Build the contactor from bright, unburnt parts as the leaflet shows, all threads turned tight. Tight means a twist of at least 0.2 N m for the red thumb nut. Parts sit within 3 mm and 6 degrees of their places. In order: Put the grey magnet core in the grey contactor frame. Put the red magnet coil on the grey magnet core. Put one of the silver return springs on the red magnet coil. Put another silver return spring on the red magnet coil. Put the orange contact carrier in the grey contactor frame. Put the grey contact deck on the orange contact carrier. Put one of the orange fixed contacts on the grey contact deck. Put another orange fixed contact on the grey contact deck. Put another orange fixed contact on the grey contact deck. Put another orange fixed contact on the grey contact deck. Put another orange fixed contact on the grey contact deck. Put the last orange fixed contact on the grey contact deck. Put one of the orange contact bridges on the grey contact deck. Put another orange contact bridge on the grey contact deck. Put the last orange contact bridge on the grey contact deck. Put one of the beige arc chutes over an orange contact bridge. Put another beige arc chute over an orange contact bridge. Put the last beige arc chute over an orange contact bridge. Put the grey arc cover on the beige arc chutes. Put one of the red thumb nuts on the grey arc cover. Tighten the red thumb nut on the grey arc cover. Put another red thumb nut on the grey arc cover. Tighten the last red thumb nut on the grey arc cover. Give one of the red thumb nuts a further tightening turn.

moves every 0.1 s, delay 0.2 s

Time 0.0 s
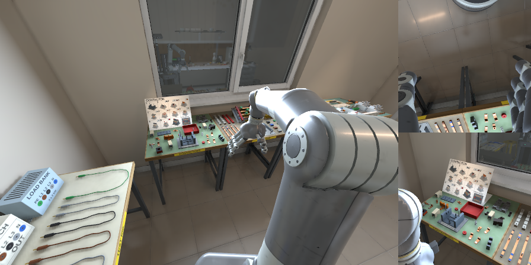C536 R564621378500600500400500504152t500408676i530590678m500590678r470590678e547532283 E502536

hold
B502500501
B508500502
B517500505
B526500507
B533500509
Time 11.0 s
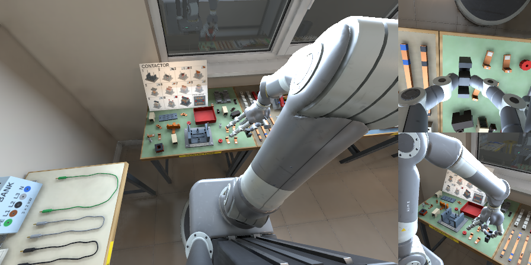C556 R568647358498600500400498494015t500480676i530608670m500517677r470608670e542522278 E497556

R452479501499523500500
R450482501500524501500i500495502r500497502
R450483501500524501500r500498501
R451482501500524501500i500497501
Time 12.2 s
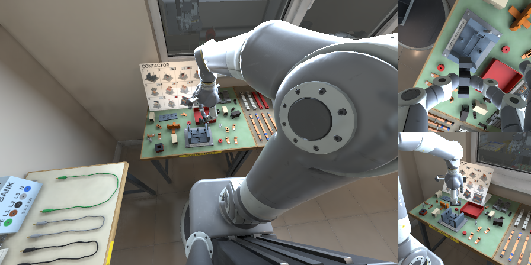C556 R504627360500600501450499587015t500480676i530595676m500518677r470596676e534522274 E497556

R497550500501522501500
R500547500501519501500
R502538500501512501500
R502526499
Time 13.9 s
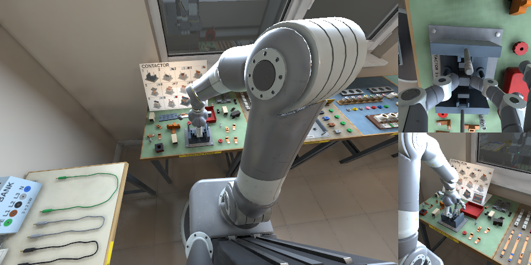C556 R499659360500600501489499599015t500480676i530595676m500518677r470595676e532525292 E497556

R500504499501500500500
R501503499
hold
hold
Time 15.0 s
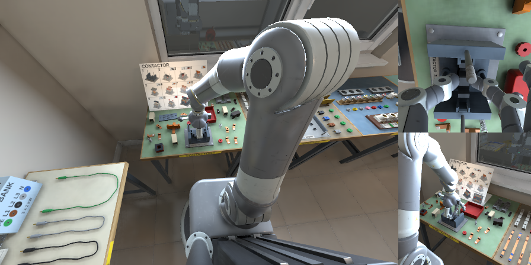C556 R499661360500600502489498599016t500479676i530595676m500519678r470595676e532526292 E497556

R500484500
R500471499i500507497m500502500r500507497
R499459500500499500500i500517491r500517491
R493453498499498500500i500517491m500501500r500520488
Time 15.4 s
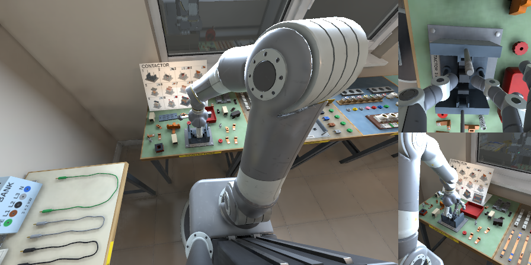C556 R499656360500600502489498599022t500476676i530595676m500521678r470595676e532524287 E497556

R484453494499497500500i500516490r500519487
R472463489499497499500i500513490r500512491
R459480484499497499500i500510492r500509492
R451495483500497500500t500494500i500508493m500506500r500506495
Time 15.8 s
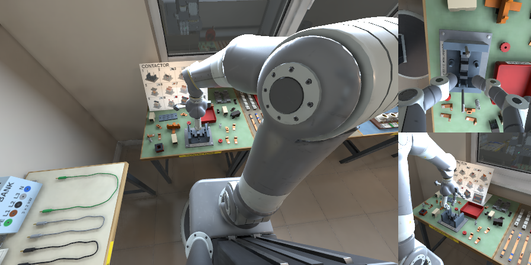C556 R494636358499600503486497599024t500475676i530614666m500522678r470617664e532522276 E497556

R450505482500497500500
R451510481499497500500t500492500i500503497m500507500
R450512482499497501500t500491500m500508500
R452516483500497501500
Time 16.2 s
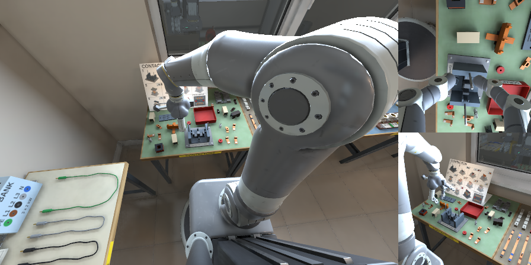C556 R473634350500600502482498598033t500471676i530623658m500527678r470625657e528523281 E497556

R455522483500497501500t500490500m500510500
R462530486500497501500
R472539490500497501500
R484539494
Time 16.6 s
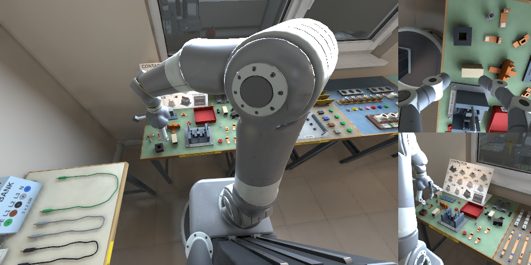C556 R452643343500600501477499597051t500462676i530624657m500536678r470625657e520527292 E497556

R494531497501499501500
R500519499
R501508500
hold
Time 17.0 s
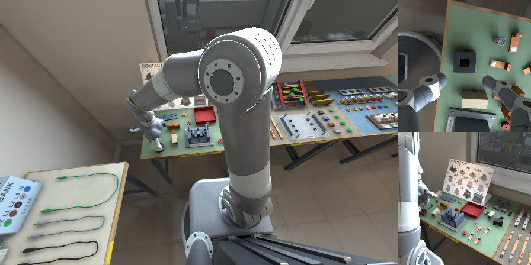C556 R446658340500600502475498597058t500458676i530624657m500540678r470625657e515531299 E497556

hold
hold
R500504501e501502506
R500509501
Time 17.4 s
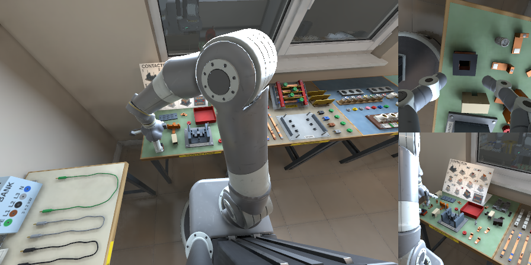C556 R446659340500600502475498597058t500458676i530624657m500540678r470625657e515531299 E497556

R500514502
R499516500t500504500m500496500
R500515500t500512500m500488500
R501511500t500512500m500488500
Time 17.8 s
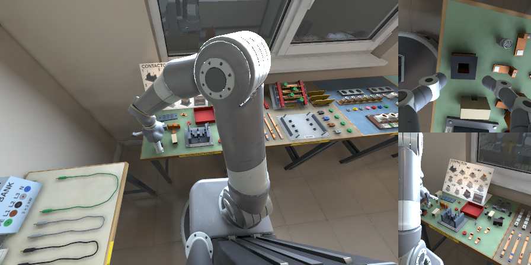C556 R446665341500600502475498597058t500458676i530624657m500539678r470625657e513533303 E497556

R501506500t500508500m500493500
Rt500505498i500498502m500491497r500499501
Rt500515495i500495505m500474491r500495504
Rt500524490i500493506m500461482r500492507
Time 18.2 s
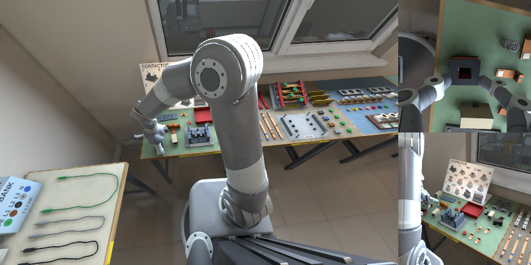C556 R446668341499600502475498597042t500467676i530624657m500532678r470625657e512534304 E497556

Rt500525491i500492506m500461483r500492507
Rt500527490i500492506m500459482r500492506
Ri500492506r500492506
Ri500492505r500492505
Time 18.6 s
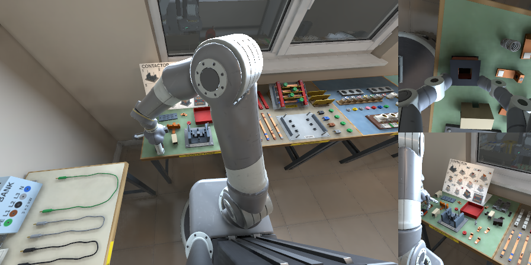C556 R446668341500600502475498597039t500468675i530616664m500530677r470616665e512534304 E497556

R500499500i500492505r500492505
R500493500i500492505
R500484500i500492505r500493504
R501471500499501500500i500492505r500494503
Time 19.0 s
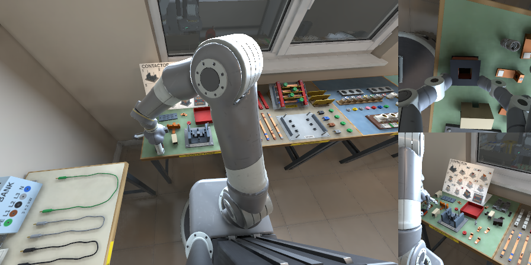C556 R446667341500600502475498597039t500468675i530606670m500530677r470606671e513533304 E497556

R503458501499502500500
R511452504500502500500r500495502
R520452507500502500500r500495502
R532459511500503500500
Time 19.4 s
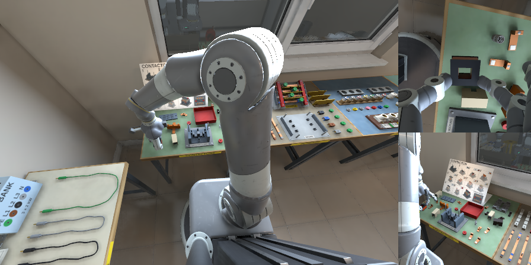C556 R448651342499600502477498597039t500468675i530599675m500530677r470600674e519528295 E497556

R540468514500503500500r500497502
R546476516499503499500
R549482517499503499500
R550486518500503499500
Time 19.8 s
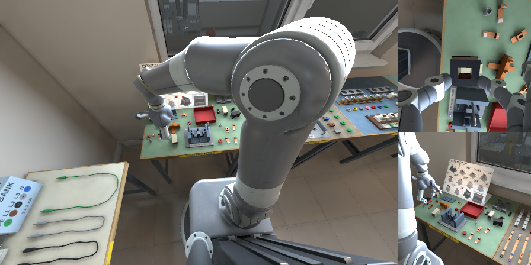C556 R465635347499600502481498598039t500468675i530598675m500530677r470596676e528523282 E497556

R550486517500503499500
R550489517500503500500
R550496517
R544514515500502499500
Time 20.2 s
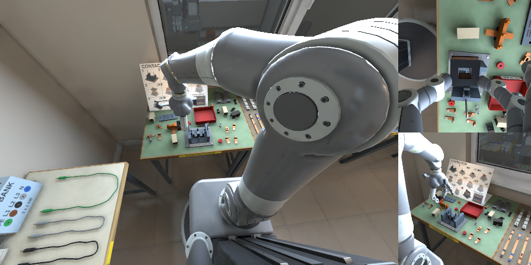C556 R487630355499600502486498599039t500468675i530598675m500530677r470595677e532522274 E497556

R534531512500503499500
R520544508500503499500
R508546503500503499500
R501539500
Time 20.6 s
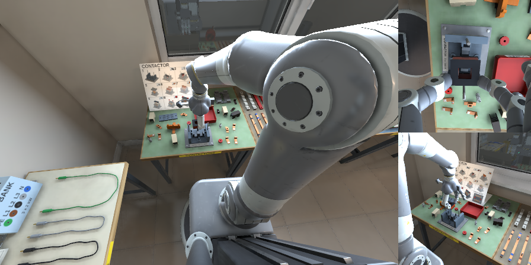C556 R503642360499600501489498599039t500468675i530598675m500530677r470595677e534522280 E497556

R499527499
R499513499
R500503500
hold
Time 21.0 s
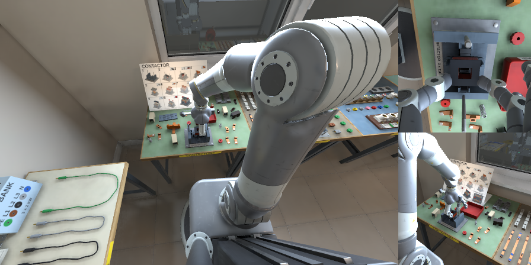C556 R503655360500600501491499600039t500468675i530598675m500530677r470595677e533524287 E497556

R500499500
hold
R500500500500500501500
hold
R500500501500500501500
R500501501500500502500
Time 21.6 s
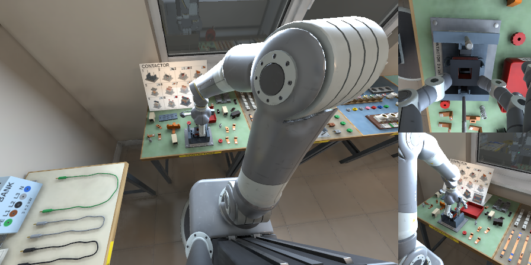C556 R503655360500600502491498600039t500468675i530598675m500530677r470595677e533524287 E497556

R500502500
R501503499
R500504500
R500505500
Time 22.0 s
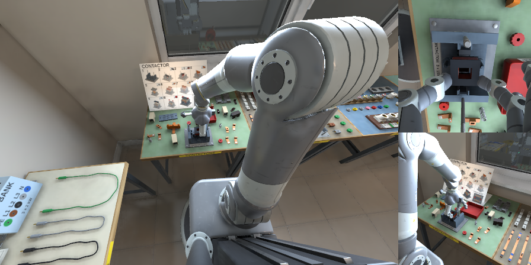C556 R503656360498600502491498600039t500468675i530598675m500530677r470595677e533524288 E497556

R500505500
R500504500
R500504500
R500504500
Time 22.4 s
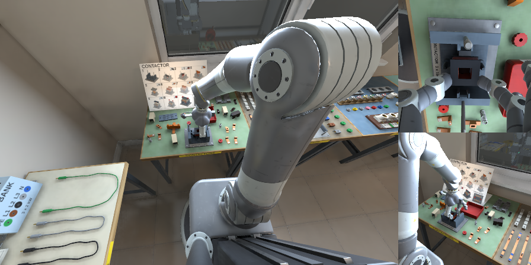C556 R503658361498600502491498600039t500468675i530598675m500530677r470595677e533525290 E497556

R500504500
R500504500
R500504500
R500504500
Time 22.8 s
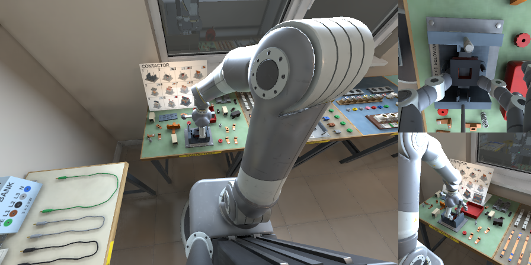C556 R503660361498600502491498600039t500468675i530598675m500530677r470595677e533525291 E497556

R500503500
hold
hold
hold
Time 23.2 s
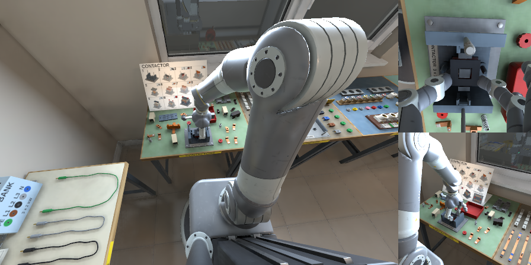C556 R503662360498600502491498600039t500468675i530598675m500530677r470595677e533526292 E497556

R500499500t500514496m500478493
Rt500501500m500499500
R500499500t500498500m500501500
R500499500t500497500m500502500
R500499500t500496500m500503500
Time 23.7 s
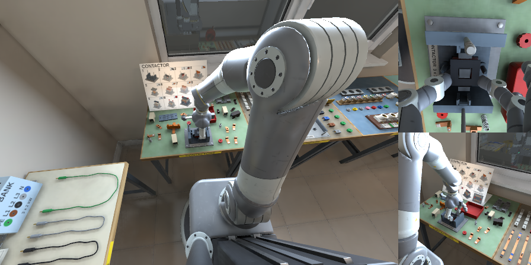C556 R503661360498600502491498600043t500466675i530598675m500532678r470595677e533525292 E497556

R500497500
R500490500
R500480500i500507496r500508496
R500467499500503499500t500499500i500515491m500501500r500517491
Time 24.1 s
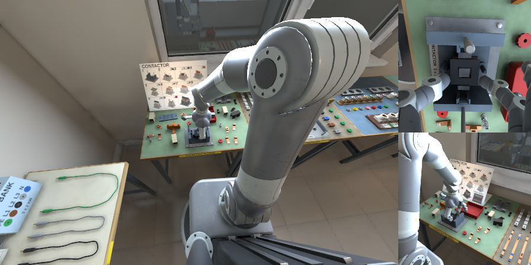C556 R503659361498600502491498600048t500463675i530598675m500535678r470595677e533525290 E497556

R501457500500507499500t500502500i500525482m500498500r500528481
R504451502501510500500t500504500i500519486m500493499r500521485
R510453505501512500500t500502500i500513490m500497500r500513489
R522464513501513499500t500504500m500496500
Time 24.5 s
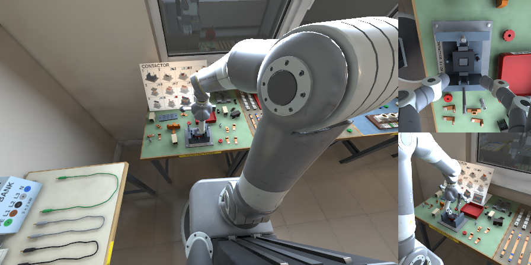C556 R504641361498600503500497600046t500464675i530619661m500533678r470618663e534522278 E497556

R534480520500513499500t500504501m500496501
R541499524500513500500
R542514524501512499500t500504500m500495500
R539524523501512499500t500505500
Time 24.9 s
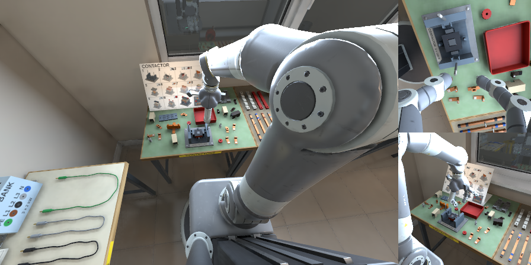C556 R517632368499600505520496598037t500468676i530625657m500528678r470621660e536522277 E497556

R535530520501513499500t500506498i500498501m500491497r500502498
R528537515501512499500t500503500i500500499m500499500r500504497
R518540510502510499500t500505499i500499501m500493498r500503497
R509535505502506499500t500500501i500502499m500503502r500504496
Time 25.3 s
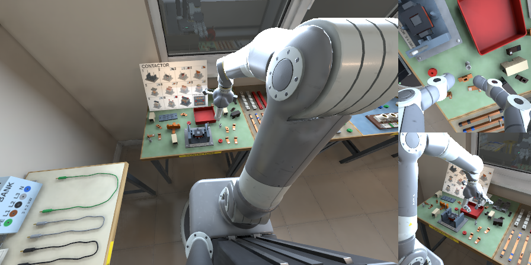C556 R532645377501600505538495592025t500473675i530623658m500522677r470621661e538524289 E497556

R503525502501503499500m500502501
R500513500m500504501
hold
hold
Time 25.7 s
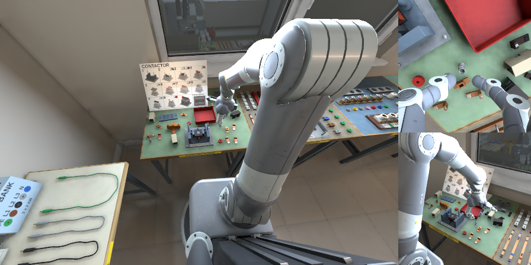C556 R535656378503600506544494589027t500473676i530625657m500524678r470624657e539527296 E497556

hold
R500505500
R500510499
R500514499
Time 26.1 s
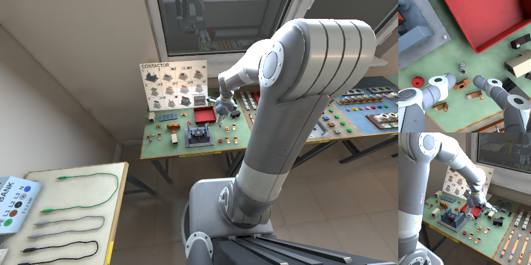C556 R535657379503600506544493590028t500473676i530624657m500525678r470625657e539527297 E497556

R499515500t500505500m500496500
R499515500t500506500m500490500
R500512500
R501507499t500506500m500495500
